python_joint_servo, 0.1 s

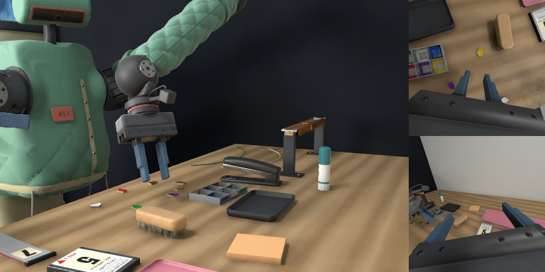R joints 9 42 35 123 -93 65 -29, 644 -537 201, 84 53 -9, 54 -83 17, 110. L joints 123 4 -116 108 91 -53 77, 660 -237 64, 35 -18 -92, -44 -90 0, 31. Torso joints 458. Camera 1185 -866 258, -54 83 -14, 84 54 -1
right.servo_j([0.152, 0.731, 0.606, 2.155, -1.619, 1.142, -0.505])
right.gripper.move(0.110)
left.servo_j([2.142, 0.074, -2.026, 1.883, 1.595, -0.917, 1.344])
left.gripper.move(0.031)
torso.move(0.458)

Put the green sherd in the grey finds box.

right.servo_j([0.151, 0.730, 0.606, 2.155, -1.619, 1.142, -0.506])
left.servo_j([2.147, 0.004, -2.021, 1.869, 1.604, -0.954, 1.502])
